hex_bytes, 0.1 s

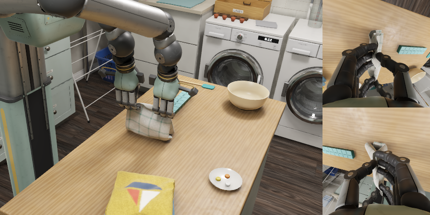R 52 571 975, 5 96 28, -34 28 -90, 0, tips 0 -7 143, 23 6 145, 0 11 147, -23 6 145. L -61 571 1015, 14 96 25, 33 -28 90, 2, tips 0 8 143, 23 -7 145, 0 -13 146, -23 -8 145. Base. Camera 708, 3 50 87, 100 -6 0

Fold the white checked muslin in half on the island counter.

80480F808800800800FFF8008008008008008008008008008008008007FC7F2808800800800FFF800800800800800800800800800800800800800800800
